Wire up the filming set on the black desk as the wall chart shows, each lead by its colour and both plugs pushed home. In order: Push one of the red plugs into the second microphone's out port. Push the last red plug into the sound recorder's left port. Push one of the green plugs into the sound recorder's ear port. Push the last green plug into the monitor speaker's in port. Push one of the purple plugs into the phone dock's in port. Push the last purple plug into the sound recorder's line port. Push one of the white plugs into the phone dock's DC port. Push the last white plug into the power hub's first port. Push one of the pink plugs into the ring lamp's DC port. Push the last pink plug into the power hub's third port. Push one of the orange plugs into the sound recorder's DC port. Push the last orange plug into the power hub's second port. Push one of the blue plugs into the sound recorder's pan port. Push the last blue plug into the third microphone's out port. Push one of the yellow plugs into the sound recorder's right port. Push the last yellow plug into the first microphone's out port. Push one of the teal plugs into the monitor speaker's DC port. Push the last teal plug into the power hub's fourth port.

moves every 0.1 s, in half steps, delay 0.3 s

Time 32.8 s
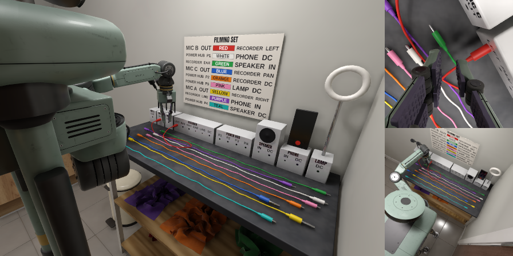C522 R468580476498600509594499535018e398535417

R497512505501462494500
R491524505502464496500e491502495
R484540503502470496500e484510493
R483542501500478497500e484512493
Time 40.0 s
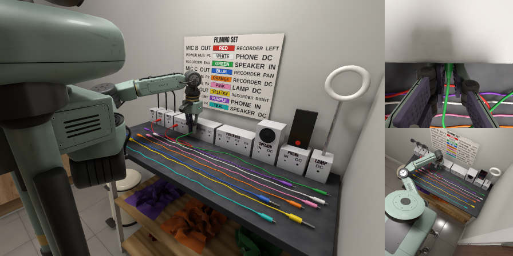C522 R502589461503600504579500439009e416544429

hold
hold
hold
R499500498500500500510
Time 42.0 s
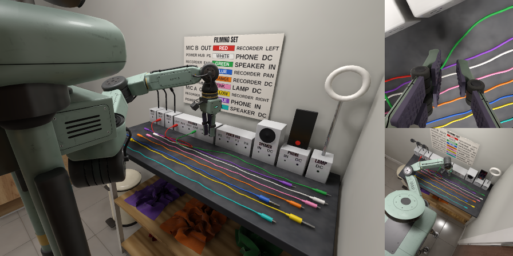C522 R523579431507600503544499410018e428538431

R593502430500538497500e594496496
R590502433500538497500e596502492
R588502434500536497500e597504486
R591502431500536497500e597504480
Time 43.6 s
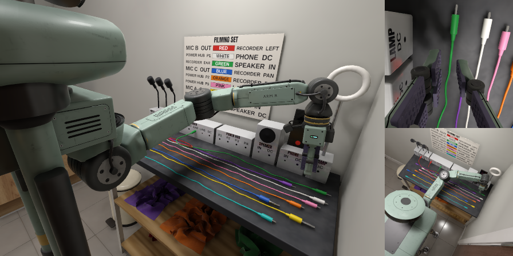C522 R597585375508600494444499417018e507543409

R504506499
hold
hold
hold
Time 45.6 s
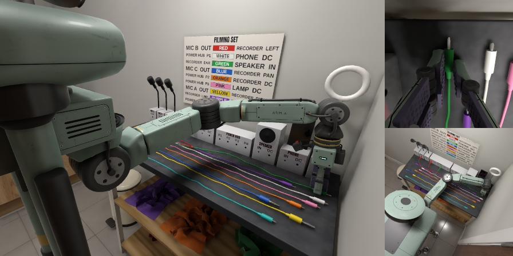C522 R602597369509599494438500421010e513550404

R498484501
R497464503498498501500e497478497
R488448504494488499500e488472507
R482444507489478499500e478476518
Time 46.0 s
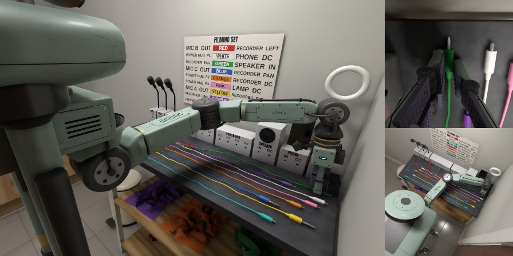C522 R602597369509599494438500421010e513550404

R476450509486470499500
R476458509483468498500
R475462507483468498500
R475462507482468499500
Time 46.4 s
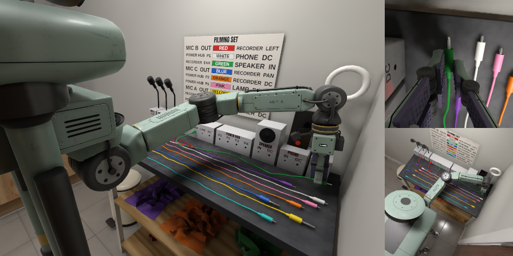C522 R600588370510599490445497416010e511545406

R478462508482466499500
R478462508483466498500e465490526
R476464509483468498500e460488527
R473466509483468498500
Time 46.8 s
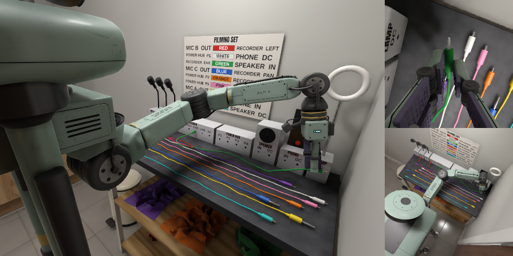C522 R594579372515597480469486406010e504544412

R473476511483468498500
R469486515483466498500
R464498519482468499500
R461506521482468499500
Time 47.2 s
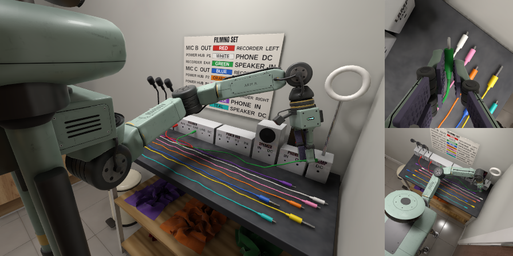C522 R590572373521594474489476404010e496542418

R459516526483468498500e432520537
R459520526483468498500e430520534
R456524528483466498500e426524532
R456524528483468498500e427530528
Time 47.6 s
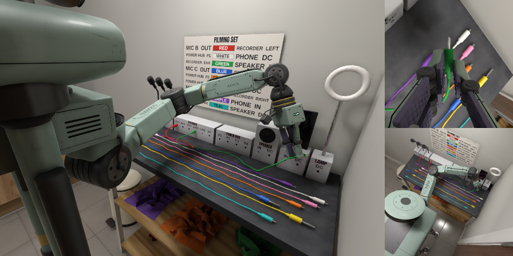C522 R582571378531590468514463408010e484545426

R456524528483468498500e426530523
R456522525483468498500e425528519
R456522525484468500500e423526516
R454524529483468501500e422524512
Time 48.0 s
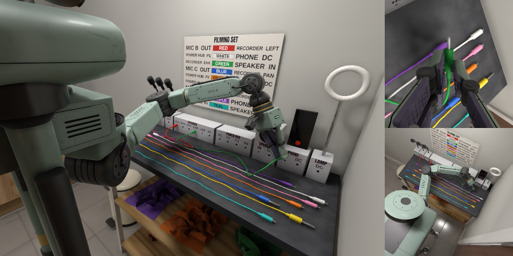C522 R573576383540585467534452419010e469550432

R454526532482468499500
R455530536483468498500
R460534545487474497500
R465536549492484499500
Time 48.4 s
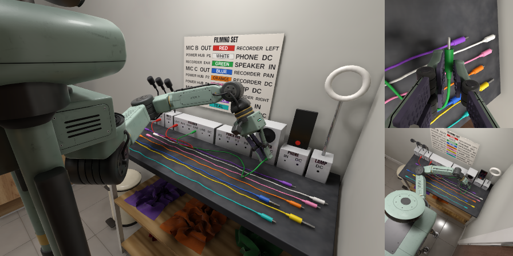C522 R563581389549581467551443436010e452556436

R477528539496490501500
R488516523
hold
hold
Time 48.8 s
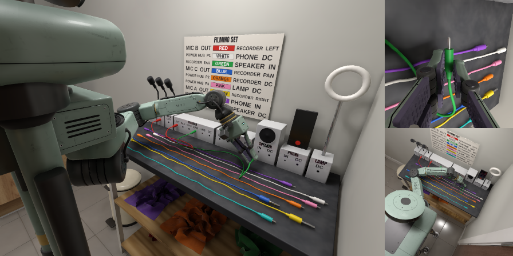C522 R555588398556577469560437451009e437564436

R500500500500500500500
hold
R503500503e496492501
R514502517
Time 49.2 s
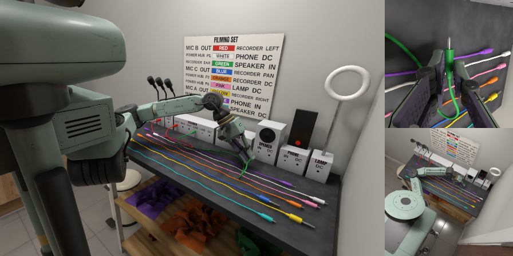C522 R554589400556577470561437451009e435566436

R526502535
R532502543
R529502539
R521502526
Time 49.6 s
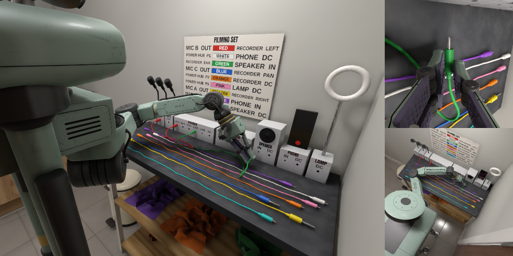C522 R556589402556577470561437452009e435565436

R514500517
R511500514
R514500517
R515500521
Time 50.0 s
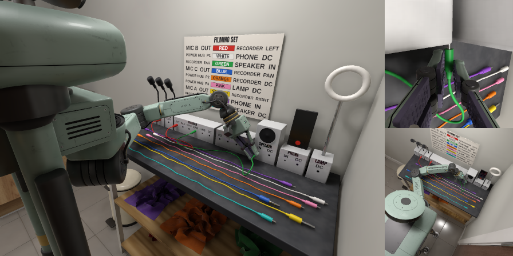C522 R561590409556577469561437452009e440566436

R515500521e506494501
hold
hold
R502500506
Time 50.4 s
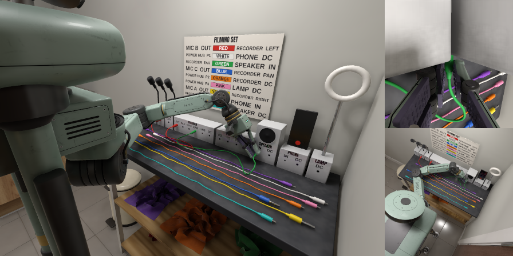C522 R563590412555577468561437451009e443567436

R497500500
hold
R497500500
R497500500500498500500
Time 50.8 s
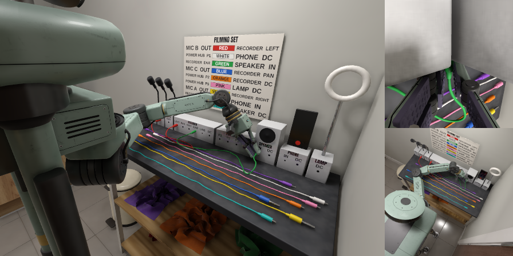C522 R564590412555577469561437451009e443566436

hold
hold
R497500500500500500510
R497500500500500500509
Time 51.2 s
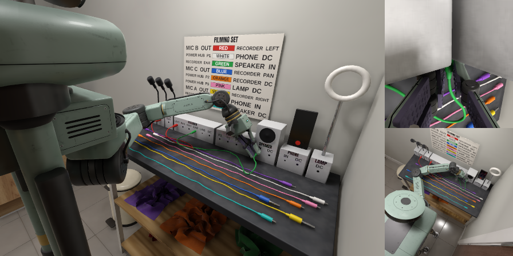C522 R564590412556577470561437452009e442566436

hold
hold
R499498498
R489486496
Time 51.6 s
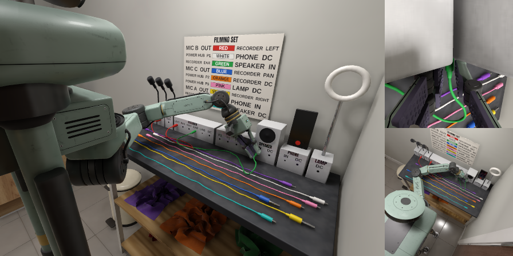C522 R563590412556577470561437452018e442566436

R480470491501504502500
R490456462507516502500
R507452435514526501500
R517460432517532502500e553456498
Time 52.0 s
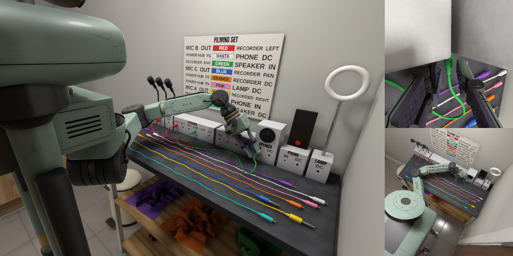C522 R562588412556577470561437452019e441566436

R518474449517534502500e556462496
R516488469517536502500
R514498479517536502500
R513502487517534502500
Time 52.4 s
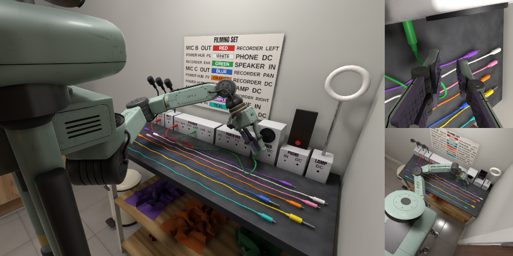C522 R563579400549581468551443435019e447559436

R511502488518536503500
R510502490518536503500
R511504491517534502500e539484491
R512504490517534502500e538482490
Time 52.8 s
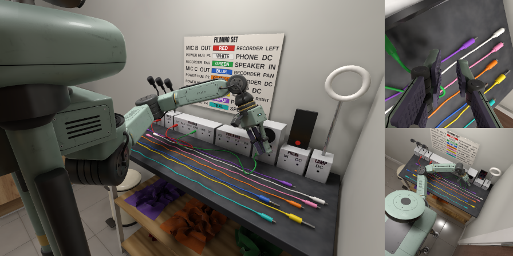C522 R565578396541585466535452420019e457555435

R511504488517534502500e540484489
R510504490518536503500e541486487
R511502491520534502500e538484487
R512502490518534501500e536486487
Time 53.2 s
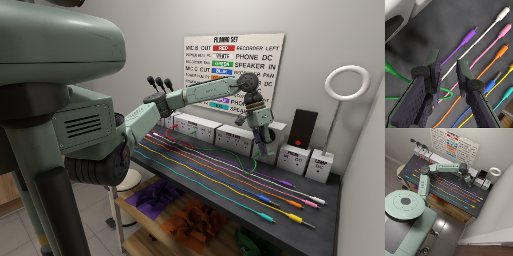C522 R568579394530590468514463408019e466552433

R511504491517534502500e533486486
R511504491517536502500
R511502491520536502500
R512502490518534503500
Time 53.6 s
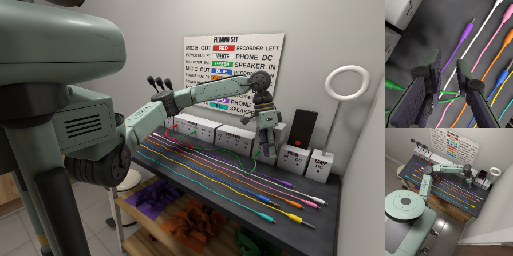C522 R570580392521594474487477404019e474549431

R512504490517534502500
R516512482517536502500
R520522471518534501500e539492479
R526536456516528500500e542496476
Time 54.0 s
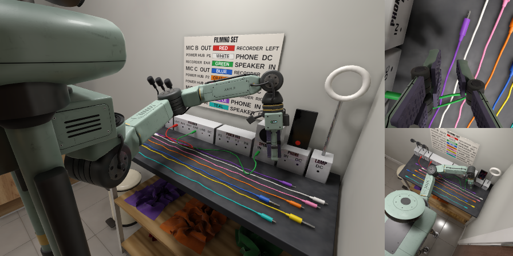C522 R572580390514597481466487407019e481547427

R527544450511524501500e542502476
R518534462508514501500e532506482
R511520478504508499500
hold
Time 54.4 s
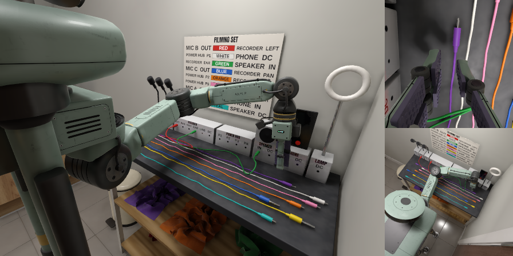C522 R577586383509599491443498418019e489546423

R500502497
hold
hold
R500512500500498500496
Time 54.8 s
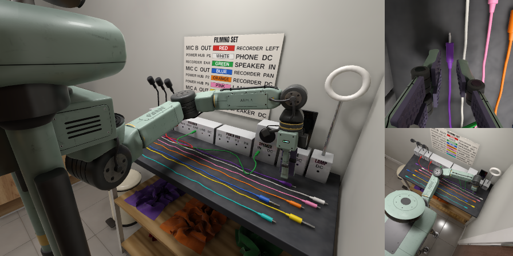C522 R579590379509599493438500421019e494547420

R502524499
R502532499
R500530497
R499524498500498500500
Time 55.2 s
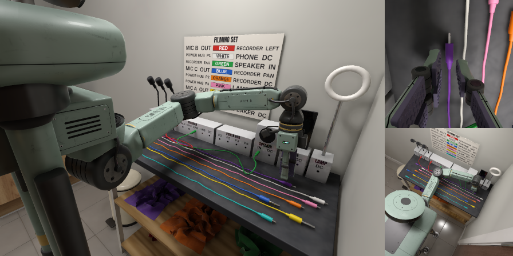C522 R579590379509599493439500421018e494547421

R502516499
hold
R500502500
R500502500500500500485
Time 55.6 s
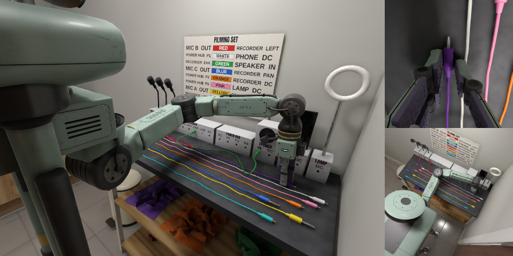C522 R579597378509599493439500420015e494551421

hold
hold
hold
hold
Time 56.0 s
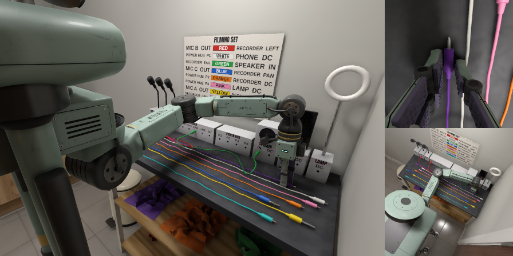C522 R580597378509599494440500420015e494551421

hold
hold
hold
hold
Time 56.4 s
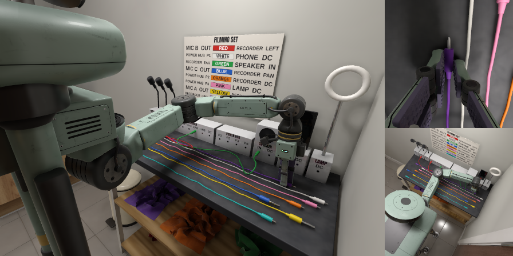C522 R580597378509599494440500420010e494551421

hold
R498484501e499486498
R497466503500498500500e497474497
R497448503503488500500
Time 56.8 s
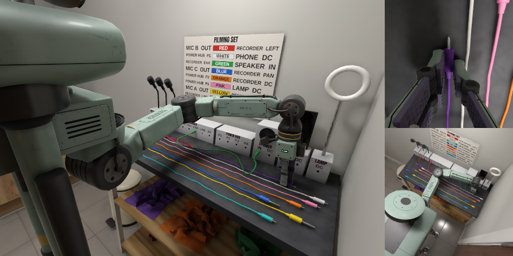C522 R580597378509599494440500420010e494551421

R497442503504476502500
R497448503504468502500
R497454500504466502500
R499460498506464501500
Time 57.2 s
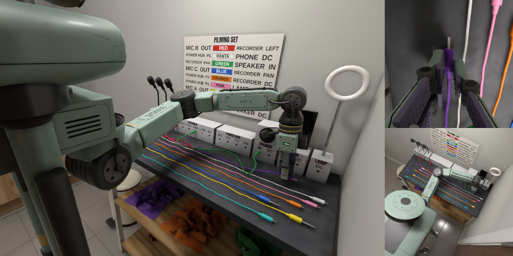C522 R579590379509599495444501417009e494547421

R499460498506464501500e503460485
R497460500506464501500e500460484
R497460503506464501500e502462483
R498466501506464501500
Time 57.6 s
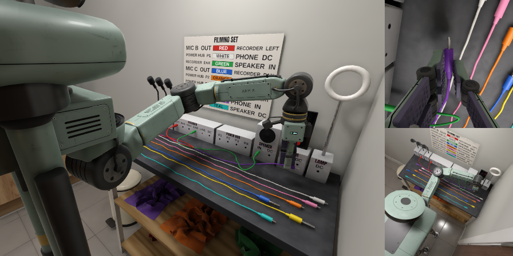C522 R579580379509600501467504406009e494540418

R498470501506464501500
R498482501506464501500
R497492503506464501500
R498506504504464502500
